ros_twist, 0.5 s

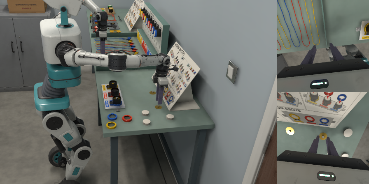R 534 -371 47, 0 0 -100, -14 -99 0, 32. L 330 194 131, 0 0 -100, -13 -99 0, 60. Base. Camera -80 -1683 937, 30 81 -50, 95 -32 5

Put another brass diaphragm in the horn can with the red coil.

right_twist: {linear: {x: -0.002, y: 0.000, z: -0.054}, angular: {x: 0.00, y: 0.00, z: 0.00}}
right_gripper: {position: 0.032}
left_twist: {linear: {x: 0.000, y: 0.000, z: 0.000}, angular: {x: 0.00, y: 0.00, z: 0.00}}
left_gripper: {position: 0.060}
cmd_vel: {linear: {x: 0.000, y: 0.000}, angular: {z: 0.000}}
